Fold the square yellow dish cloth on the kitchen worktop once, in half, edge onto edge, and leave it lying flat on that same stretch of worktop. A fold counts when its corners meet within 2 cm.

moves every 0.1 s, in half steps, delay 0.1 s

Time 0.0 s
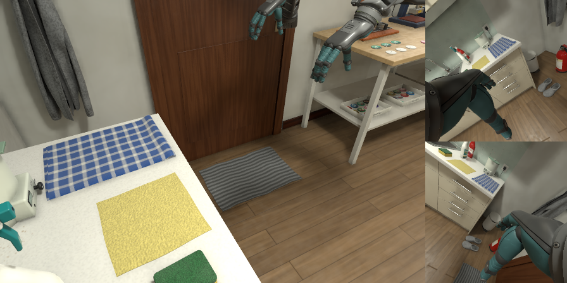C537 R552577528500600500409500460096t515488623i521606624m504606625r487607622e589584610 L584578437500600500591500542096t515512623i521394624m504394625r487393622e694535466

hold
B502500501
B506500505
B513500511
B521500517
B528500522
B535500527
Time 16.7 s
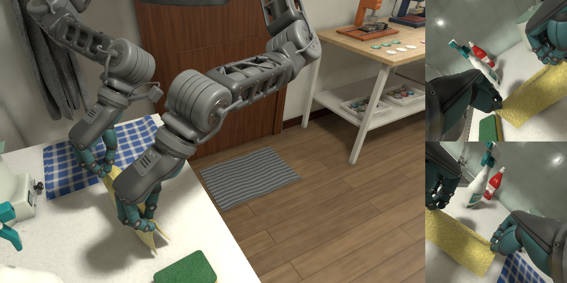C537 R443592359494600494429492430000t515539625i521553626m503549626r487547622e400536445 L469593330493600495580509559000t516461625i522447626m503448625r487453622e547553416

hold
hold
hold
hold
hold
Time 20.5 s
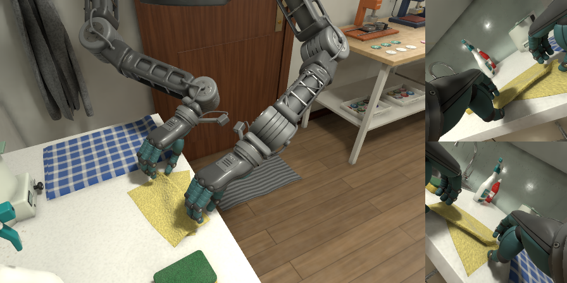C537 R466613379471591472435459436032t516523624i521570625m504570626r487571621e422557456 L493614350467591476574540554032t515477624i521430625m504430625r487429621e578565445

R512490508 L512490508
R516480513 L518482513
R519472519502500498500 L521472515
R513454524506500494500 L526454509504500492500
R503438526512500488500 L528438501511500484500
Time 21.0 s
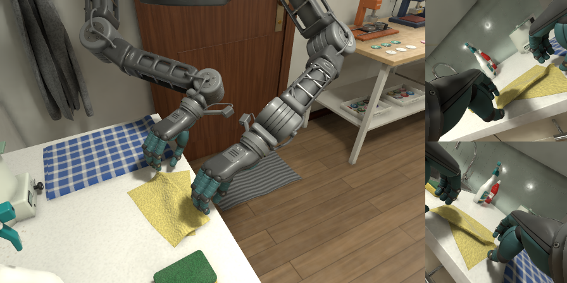C537 R470605384474593474434463435032t516523624i521570625m504570626r487571621e421556456 L498606353471593478575537555033t515477624i521430625m504430625r487429621e584562447

R493424526517500483500e452486490 L526422487515500481500
R487420526521500481500e449476484 L527420483517500479500
R487432524519500483500e455468478 L521432485515500481500
R491452518512500488500e467470481 L516452489511500484500
R496474510506500494500e482480487 L508476494506500492500
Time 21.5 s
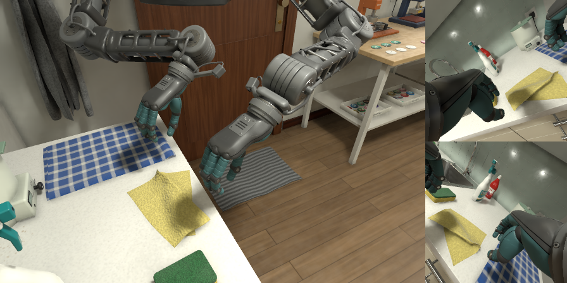C537 R468590390487598486430481431032t515523624i521570625m504570626r487571621e409551452 L504591350485598488579519558033t515477624i521430625m504429625r487429621e587553438

hold
L500500502
hold
R500504498502500500500t500501500i500499500m500499500r500497500 L498502500t500495500i500504500m500505500r500505500
R497516486504498496500t500505499i500498499m500498499e496492496 L490518500502498498500
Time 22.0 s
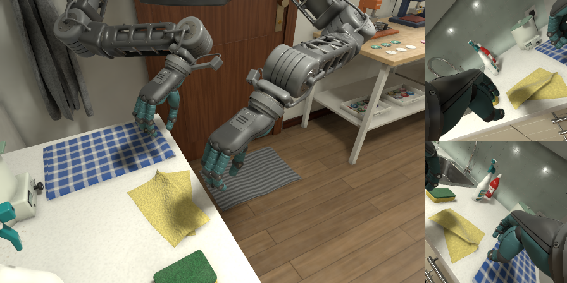C537 R468589390487598488430483431032t516523624i521570625m504570626r487570621e409550451 L504590350486598489579518559031t515476624i521430625m504430625r487430622e587552438

R493532472506496494500t499504500i500497500m500496500e490480490 L476538501504496494500t500495500i500504500m500505500r500505500
R486552451510494490500t500504500i500498500m500499500e487470484 L458562502506492492500t500499500i500500501m500501500
R482568441512494486500t500506499i500497500m500498500e494482488 L448578502508490490500t500495499i500502500m500502500
R484574449510494488500t500501500i500499500e502500498 L456584502508492490500t500499500m500501500
R491570468506496492500t500498500 L470576501504494492500t500497499i500503499m500502499
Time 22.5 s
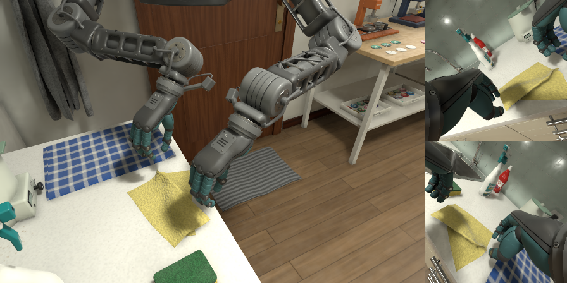C537 R465604379496600497432495426022t515530624i521566625m504567625r487568621e408546449 L494607350494600495576508564020t515470624i521435625m504436625r487435621e577559435

R499562486 L488564502t500502501i500501500m500501500
R502550496500498498500 L496552502t500501500
R500534500 L500536500m500499500
R500520500 L500522500
R500510500 L498508498
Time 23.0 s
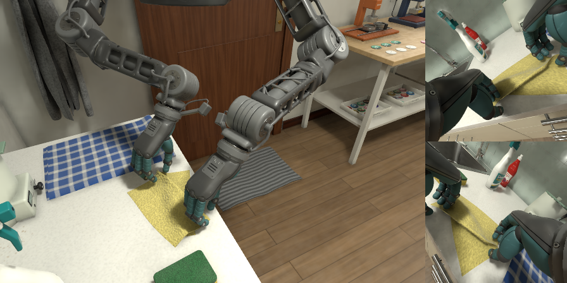C537 R465614378497600497433496426025t515527624i521567625m504567625r487568621e410549451 L493617350495600495576507565021t516472624i521435625m504436625r487435621e573562436

L498508498
L496506498
L494508496t499498500
L494508496t498497500
L496508498
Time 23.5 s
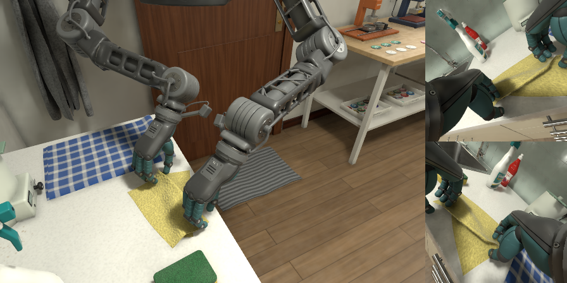C537 R465614378497600497433496426025t515527624i521567625m504567625r487568621e411550451 L492617349495600495576507565023t516473624i521435625m504435625r487435621e571563435

L498508500t498496500
hold
Lt498495500
hold
Rt500504500i500496500m500495500r500496500 Lt498494499
L498508500
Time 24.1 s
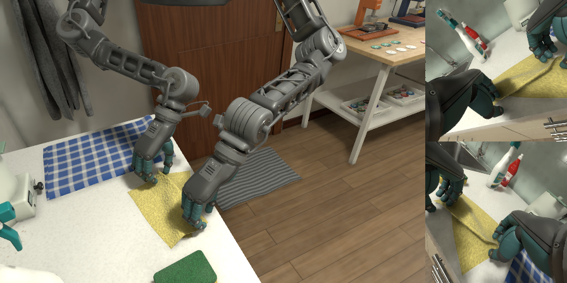C537 R465614378497600497433496426022t515528624i521565625m504565625r487566621e411550451 L492617349495600495576507565020t515471625i521435625m504435625r487435621e571563435

Ri500496500m500495500r500495500 L496508498
Rt500503500i500496500m500495500r500495500
Rt500503500i500496500m500495500r500495500 L494506496t500497499
Rt500503500i500496500m500495500r500495500 L494506496t500498499
Rt500503500i500496500m500495500r500495500 L492506496
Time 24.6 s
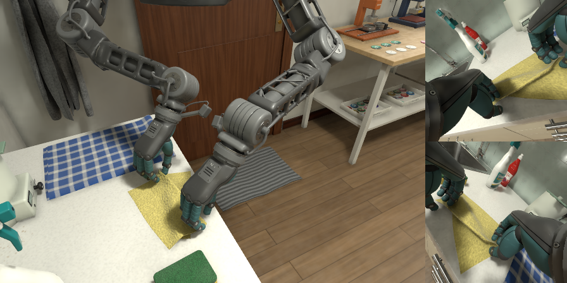C537 R465614378497600497433496426010t515533624i521559625m504557625r487559621e411550451 L491617348495600495576507565018t514468624i521436625m504435625r487435621e570563434

Rt500504500i500496500m500495500r500495500 L494506496t501500500
Ri500495500m500495500r500495500 L494506496
Rt500504500i500495500m500495500r500495500 Lt501500500
Rt500504500i500495500m500495500r500495500 L496506500t501500500
Rt499504500i500495500m500495500r500495500 Lt501501500
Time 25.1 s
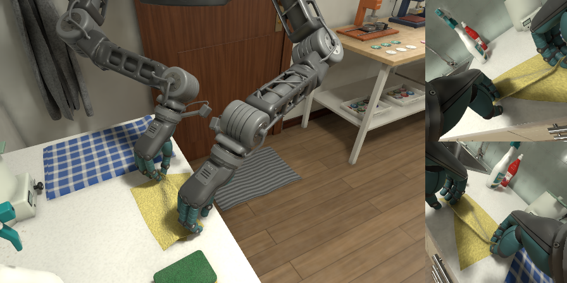C537 R465614378497600497433496426000t515537624i521554626m504550626r487552622e411550451 L490617347495600495576507565019t514469624i521436625m504435625r487435621e568563433

Rt500504500i500494499r500495500
Rt500506500i500494499
Rt500507499 Lt501500501
Rm501497498
Rt500511496i499493497m501496498
Rt501516494i499490496m501495497
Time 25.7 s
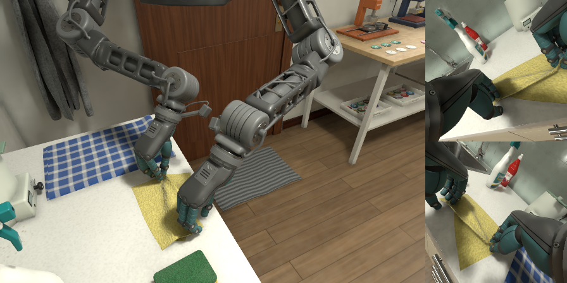C537 R465614378497600497433496426000t515537626i521551626m504548626r487547622e411550451 L490617347495600495576507565020t514470625i521436625m504435625r487435621e568563433

R498502502 Lt502501500
hold
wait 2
R500500502 Lt501496500i500505500m500504500r500505500
hold
Lt500496500i500505500m500504500r500505500
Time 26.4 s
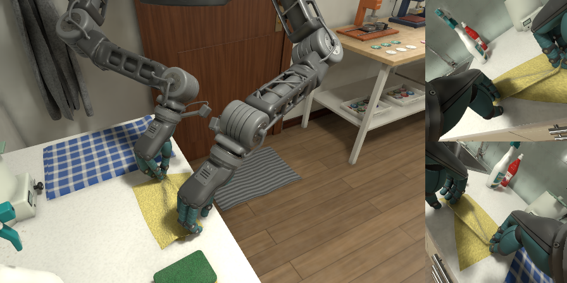C537 R465614378497600497433496426000t516536625i522549625m504547625r487547622e410550451 L490617347495600495576507565016t515469625i521440625m504439625r487439622e568563433

Lt500499500i500501500m501500500r500505500
Lt501494499i500503499m500501500r500505500
Lt501489497i500505498m500502499
Lt502487496i500506498m500503499
Lt501490497r500501500
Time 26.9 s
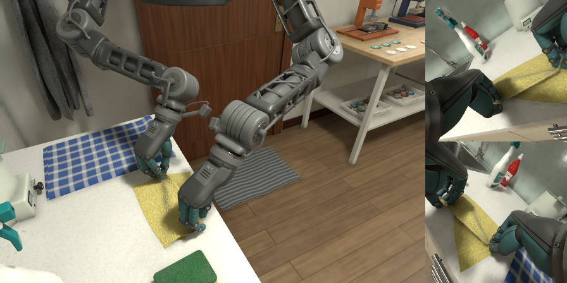C537 R465614378497600497433496426000t516536625i522549625m504547625r487547622e410550451 L490617347495600495576507565002t516460622i521445624m504441624r487445622e568563433

hold
hold
Li500503499m500501500r500501500
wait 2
Lm500501500
hold
Lt501496499
Lm500501500
hold
Lt500495499
Lr500501500
Lm500502500
Li499504499
Lr500501500
Lt500495498
L500504500t501494498i500505499m500502500
hold
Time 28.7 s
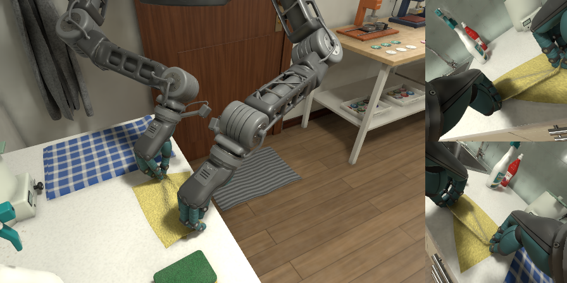C537 R465614378497600497433496426000t516536625i522549625m504547625r487547622e410550451 L489617347495600495576507565000t515460623i521445624m504443624r487447622e568563433

hold
Lt501493498r500501500
hold
Lm500502500
Li500505499r500501500
R500498500 L500502502t501492497
R500496500 L500498504m500502499r500501500
R500492500 L498492504t501491497i499505498r500501500
R498488498500502500500 L496486502
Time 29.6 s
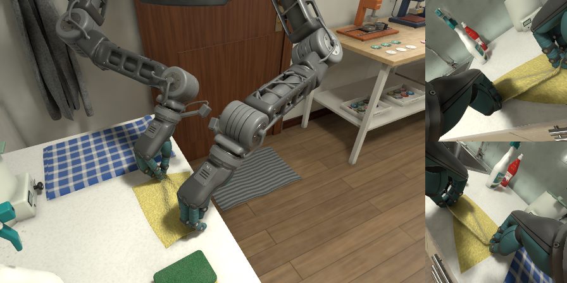C537 R465613378497600497433496426000t516536625i522549625m504547625r487547622e410549451 L489617347495600495576507565000t515459623i521446625m504446624r487449622e568563433

R498484496500504500500 L494478500
R498482496498504502500 L496472500
R498486498498504502500 L496476500
R498490500 L498482500
R498496500500502500500 L498492500
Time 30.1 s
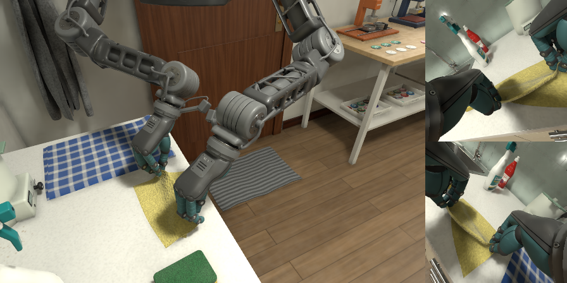C537 R465610377497600496431495428000t516536625i522549625m504547625r487547622e410548450 L488611347495600495576507565000t515459623i521445625m504446624r487450622e569562432

hold
hold
R500500500 L500500500
hold
hold
R500500498
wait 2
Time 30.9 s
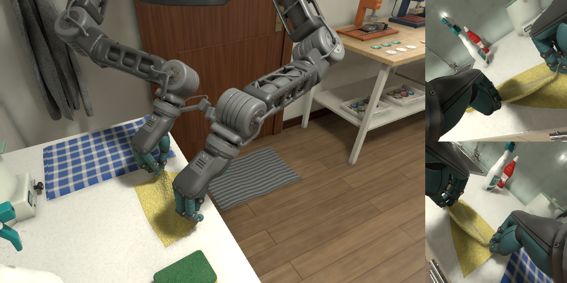C537 R465610377497600496431495428000t516536625i522549625m504547625r487547622e410548450 L488611347495600495576507565000t515459623i521445625m504446624r487450622e569562432

hold
R492488496498502502500 L496488498500502502500
R484474491 L490474494
R475460485496504504500e484478487 L482456487498506504500
R469452479496506506500 L475446483496508504500
R463448475494506506500 L469442477496506504500
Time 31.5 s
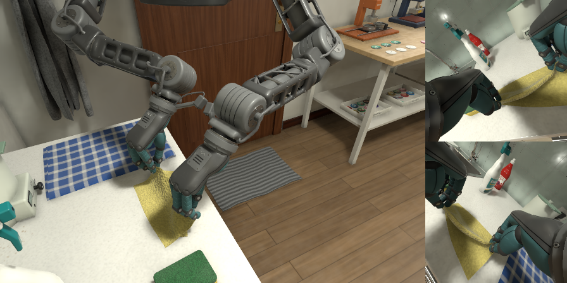C537 R460602374494600494429491430000t516536625i522549625m504547625r487547622e408545448 L485603345492600494578510562000t515459623i521445625m504446624r487450622e567560429

R457452468494504506500 L463446471496504506500
R451458464494502508500 L455454466496502508500
R451460460494500508500 L453462462496502508500
R453462460494500506500 L453464460494500508500
R453464460494500506500 L453466460494500506500
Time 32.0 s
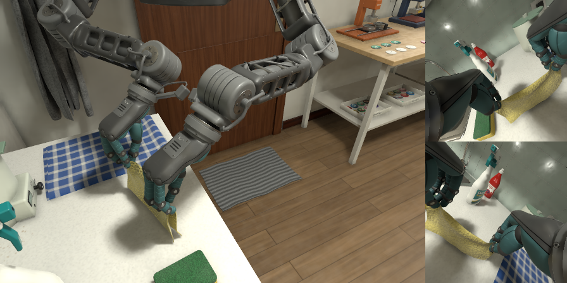C537 R449592366488599489428484432000t516536625i522549625m504547625r487547622e402539446 L475592337487599491579516560000t515459623i521445625m504446624r487450622e558558422

R461472467494500506500e486476492 L461472467494500506500
R471480475 L473478475
R484490487498500502500 L486488488
hold
hold
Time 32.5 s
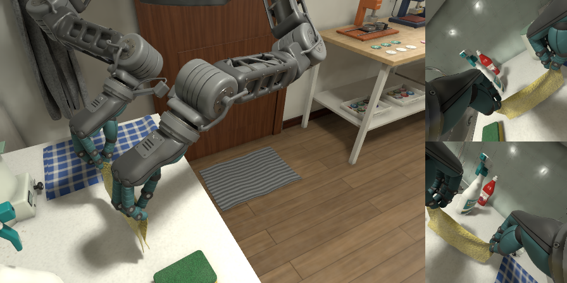C537 R441587359485598486429479433000t516536625i522549625m504547625r487547622e400536445 L467587331484598488578520559000t515459623i521445625m504446624r487450622e551556418

hold
hold
hold
hold
hold
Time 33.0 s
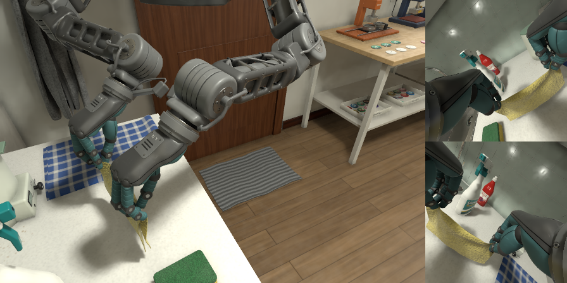C537 R442587359485598486429479433000t516536625i522549625m504547625r487547622e400536445 L467587331484598488578520559000t515459623i521445625m504446624r487450622e552556418

hold
hold
hold
hold
hold
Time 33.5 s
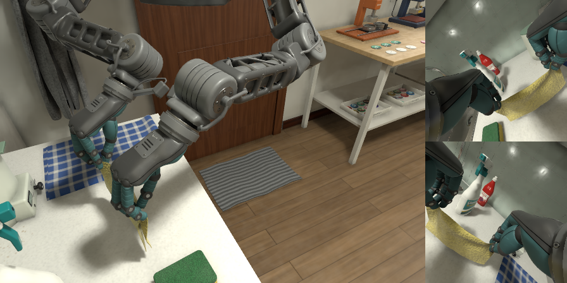C537 R442587359485598486429479433000t516536625i522549625m504547625r487547622e400536445 L467587331484598488578520559000t515459623i521445625m504446624r487450622e552556418

hold
hold
hold
hold
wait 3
R502510502498500504500 L502510502498500504500
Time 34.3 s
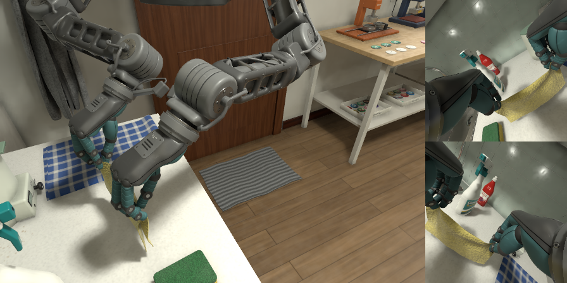C537 R442587359485598485429479433000t516537625i522549625m504547625r487547622e400536445 L467587331484598487578521559000t515459623i521445625m504446624r487450622e552556418

R508520508496500506500 L508520506494500508500
R523530521494500508500 L523530519494500510500
R537530533492500508500 L539532531494500508500
R547530540492500508500 L549530540494500508500
R549526542494500508500 L549524542494500508500
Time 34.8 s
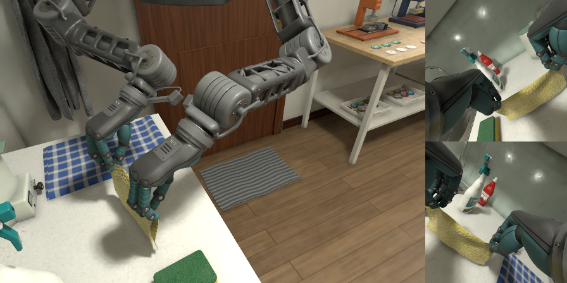C537 R449594366479595479431470434000t516537625i522549625m504547625r487547622e404540447 L475594337476595482576530558000t515459623i521445625m504446624r487450622e561561427

R541520535496500506500 L541520535496500506500
R531514527498500504500 L529514525498500504500
R516506513 L516508513
hold
hold
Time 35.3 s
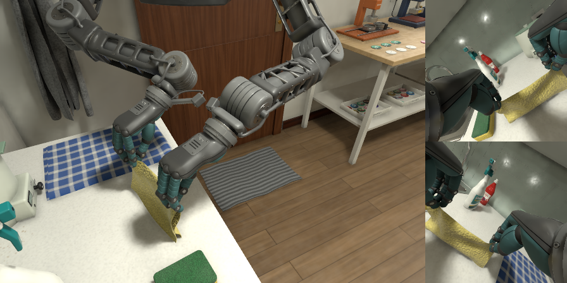C537 R454596370476595478431467435000t516537625i522549625m504547625r487547622e408543447 L480596342474595480575533558000t515459623i521445625m504446624r487450622e569562433

hold
hold
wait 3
R492490494500500498500e490488496 L492488496502500498500
R482480487502500496500 L484476487502500496500
R469468473504500494500 L471464475504500494500
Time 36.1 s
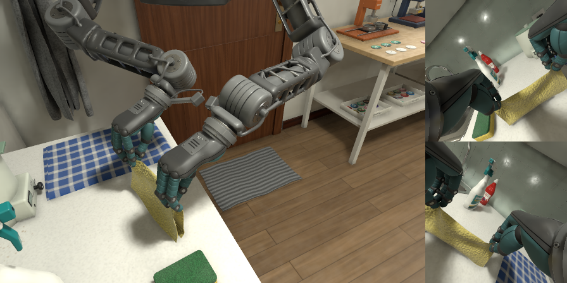C537 R453594369478595478431469435000t516537625i522549625m504547625r487547622e406541447 L479594340475595481575531558000t515459623i521445625m504446624r487450622e567562431

R457468464506500494500 L461464467506500492500
R450476456506500494500 L451472458
R442486452504500496500 L444482452502500496500
R442492450502500496500 L440492450502500496500
R444498454e484484495 L444494452
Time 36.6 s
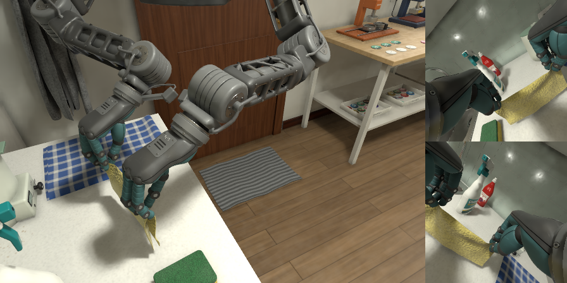C537 R441589359482597483430475433000t516537625i522549625m504547625r487547622e401537446 L467588330480597485577525559000t515459623i521445625m504446624r487450622e552557420

R465514471 L465510469
R494528494498500502500 L492528492498500504500
R525536521496500504500 L521536517496500506500
R541530533494500506500 L539530533496500506500
R545526540494500506500 L547524540496500506500
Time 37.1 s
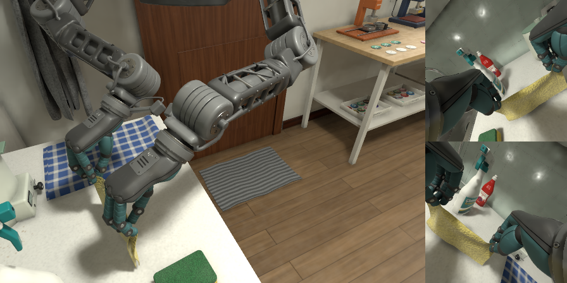C537 R441595359479596480430471434000t516537625i522549625m504547625r487547622e402539446 L467594330477596483576529558000t515459623i521445625m504446624r487450622e550559421

R545524538496500506500 L545524540496500506500
R537520531496500504500 L537520531496500504500
R527514523498500504500 L527514523498500504500
R512506510 L514506510
R506502504 L504504504500500500500
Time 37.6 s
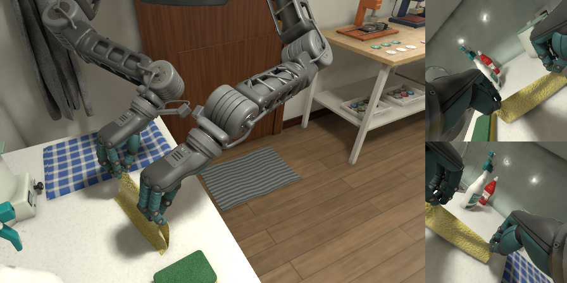C537 R448599365476595478431467435000t516537625i522549625m504547625r487547622e406543448 L474598336474594480575533557000t515459623i521445625m504446624r487450622e561563429

hold
hold
hold
R508506506498500500500 L510508506500500502500
R517514515498500502500e512504500 L519518515498500502500
R533526527498500504500e524514505 L531530527498500504500
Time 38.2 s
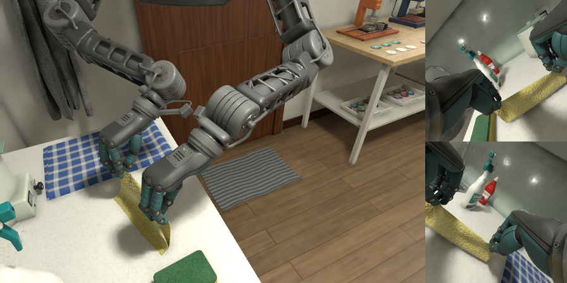C537 R449600366476594477431467435000t516537625i522549625m504547625r487547622e407544448 L475598337473594480575533557000t515459623i521445625m504446624r487450622e563563430

R541530533496500504500e529532515 L539536533496500504500
R543534538496500504500e533538519 L543542538496500504500
R543536540496500504500e537540523 L543544538496500506500
R543534538496500506500e539538525 L543542536498500506500
R543534536496500504500e539534523 L543540536498500504500e543494534
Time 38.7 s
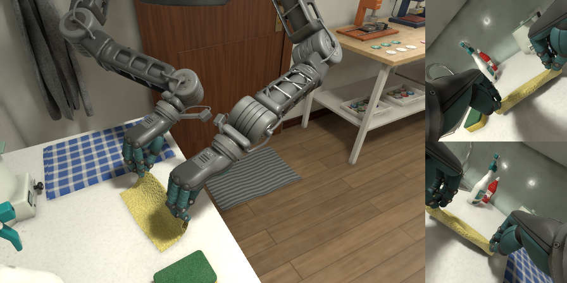C537 R460609375472592474433462436000t516537625i522549625m504547625r487547622e416552453 L486609346469592477573538556000t515459623i521445625m504446624r487450622e573565441

R535528529496500504500e533528521 L535532531498500504500
R523520521e527524521 L525524521
R514510510e515516515 L512512510
hold
hold
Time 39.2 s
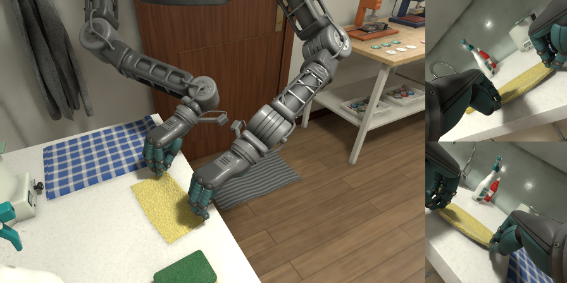C537 R466613380471591472433460437000t516537625i522549625m504547625r487547622e422557457 L492614351468592476572540556000t515459623i521445625m504446624r487450622e579564445

hold
Ri498492497 Lt501493498
Rt500509496i499499499m499503499r500506501 Lt501499499i500501499m500496501r500495501
Rt499496498i499512501m499515501r499513501 Lt500510501i500492500m500489501r500486501
Rt500488499i500519500m500520501r499520500 Lt500517501i500486500m500486501r500482501
Rt500485500i499516499m500515500r500515500 L500500500498500500500t500517502i500485501m500487501r500488499
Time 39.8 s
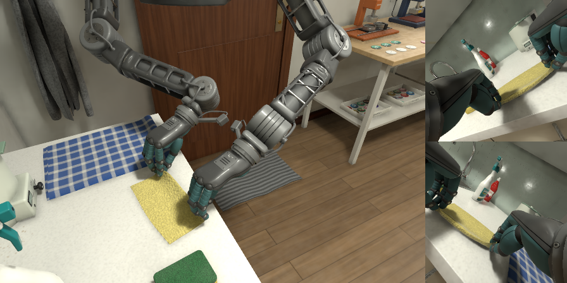C537 R466613380471592472433460437003t515537624i521554626m504555625r487555622e421557457 L492614351468592476573540556006t515462623i521442625m504440625r487441622e579564445

Rt500488501i500514499m500512500r501508499 Lr500492499
Rt500495500i500506500r501507500 Lr500496499
Rm500504500 Li500499500
Rr500504500
Lr500499500
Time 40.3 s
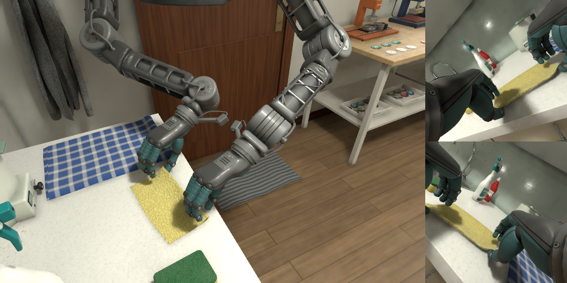C537 R466613380471592472433460437032t515523624i521570625m504570625r487571622e421557457 L492614351468591475573541556032t515477625i521430626m504430625r487429622e579564445

hold
R502500502
L502502502
R504500504 L504502504
R504500504 L506500504
R508496506 L508494506
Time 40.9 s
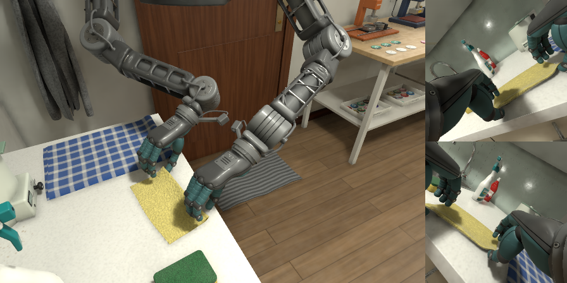C537 R466613381471592472433460437032t515523624i521570625m504570625r487571622e422557457 L492614352468591475573541556032t515477625i521430626m504430625r487429622e579564446

R512490508 L510488508
R515480515 L516480513
R517472519502500500500 L521470515502500498500
R513454522506500494500 L526454509506500492500
R505436524512500488500 L526436499510500486500
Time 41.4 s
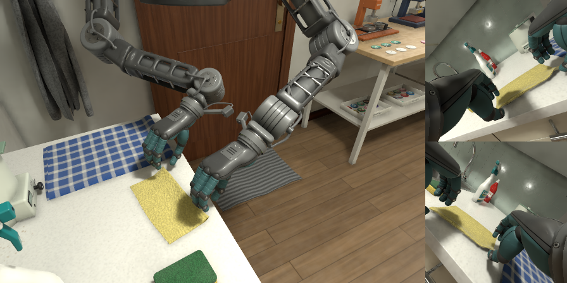C537 R470605386473593475432463436032t515523624i521570625m504570625r487571622e421557457 L498607355471593477574537557032t515477625i521430626m504430625r487429622e585561447

R493422524517500483500 L524422487515500481500
R485420523519500481500e449478484 L523420485517500479500
R485432521517500483500e455468476 L521432485515500481500
R489448516512500486500e467466477 L514450489512500486500
R496474510e484480487 L508474494
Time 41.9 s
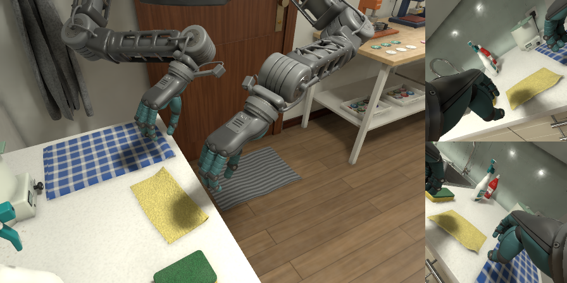C537 R468588391487598487429482432032t515523624i521570625m504570625r487571622e410552453 L503590352485598489578518560032t515477625i521430626m504430625r487429622e588552439

L502490500502500496500
R500500500502500500500
hold
hold
R504516496502502498500e502494494
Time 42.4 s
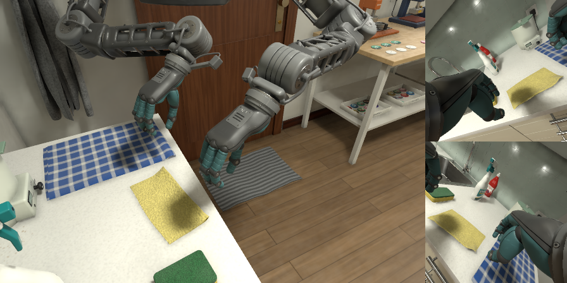C537 R468588391488599488429483432032t515523624i521570625m504570625r487571622e409551452 L503590352487599489578517560032t515477625i521430626m504430625r487429622e587551438

R506532490506502494500e502488490
R509552480508500490500e502482488
R509564476510500488500e506490492
R509572474512500486500e514504501
R511570478512500486500
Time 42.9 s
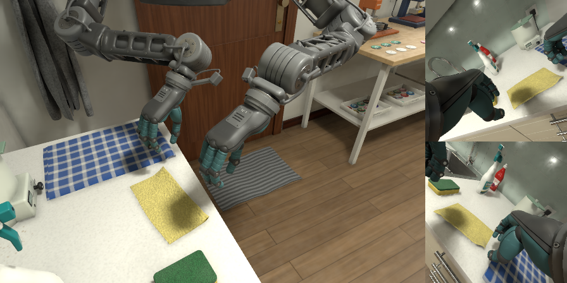C537 R470603386496600497427496431032t515523624i521570625m504570625r487571622e411549450 L503590352487599489578517560032t515477625i521430626m504430625r487429622e588552438

R509558484508500490500
R504546492
R500536496500500498500
R498532500
R500524500
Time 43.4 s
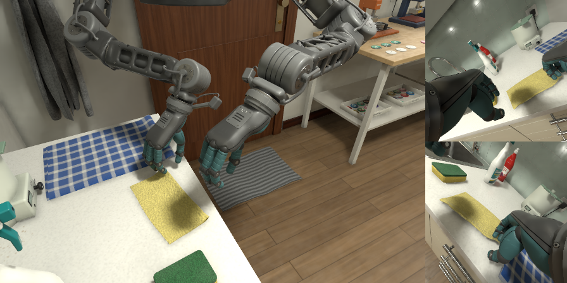C537 R471614385500600500427500431032t515523624i521570625m504570625r487571622e415552453 L503590352487599489578517560032t515477625i521430626m504430625r487429622e588552438

R500518500
hold
R500504500
hold
hold
R500490500
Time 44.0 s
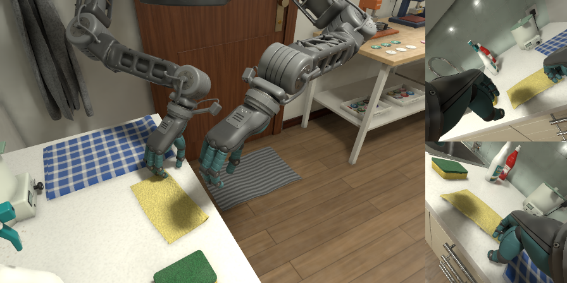C537 R471616385500600500427500431032t515523624i521570625m504570625r487571622e415553453 L503590352487599489578517560032t515477625i521430626m504430625r487429622e588552438

R500476502
R504452502500498500500e488482488
R506434506498498502500
R512416510496496504500
R513410516494494506500e487456474
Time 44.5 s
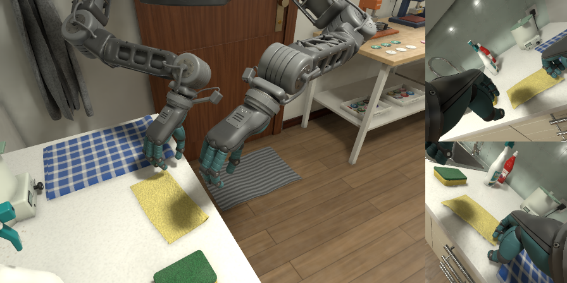C537 R472605385499600499428498431032t515523624i521570625m504570625r487571622e413549451 L503590352487598489578517560032t515477625i521430626m504430625r487429622e588552438

R513420516496494508500e491450472
R510440512496496506500e497464480 L500500498
R508468508
hold
hold
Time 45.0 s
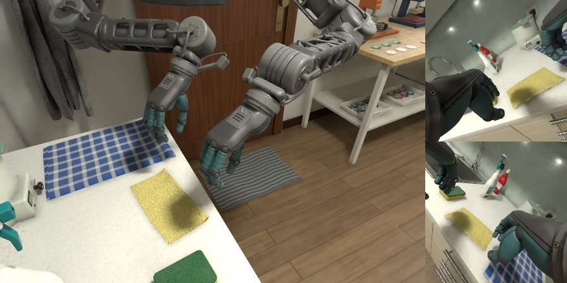C537 R475590388495600495431493428032t515523624i521570625m504570625r487571622e411542447 L503590352487599489578517560032t515477625i521430626m504430625r487429622e587552438

hold
hold
hold
hold
hold
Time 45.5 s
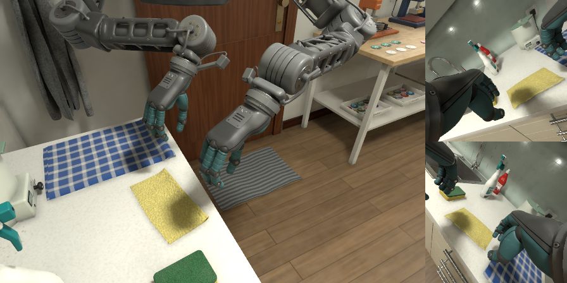C537 R475590388495600495431493428032t515523624i521570625m504570625r487571622e411542447 L503590352487599489578517560032t515477625i521430626m504430625r487429622e587551438

hold
hold
hold
hold
hold
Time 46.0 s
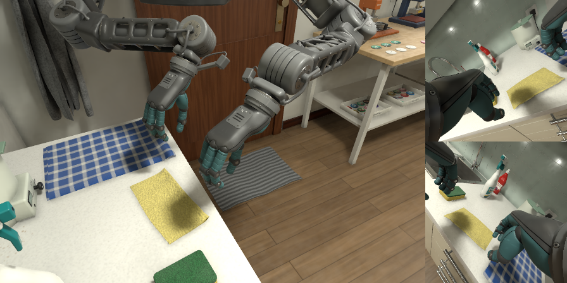C537 R475590388495600495431493428032t515523624i521570625m504570625r487571622e411542447 L503590352487599489578517560032t515477625i521430626m504430625r487429622e587551438

done
